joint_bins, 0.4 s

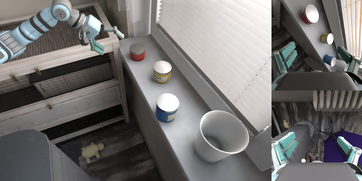R joints -26 147 120 132 -41 24, 337 -320 1127, 0 0 -100, 0 -100 0, 120. L joints 21 66 100 70 -73 72, 480 439 1136, 65 -12 -75, 64 -43 63, 120. Torso joints 447. Camera 364 -165 1577, 21 59 -78, 93 -37 -3

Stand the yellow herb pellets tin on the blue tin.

128 128 128 127 128 129 255 154 38 107 19 120 18 255 128
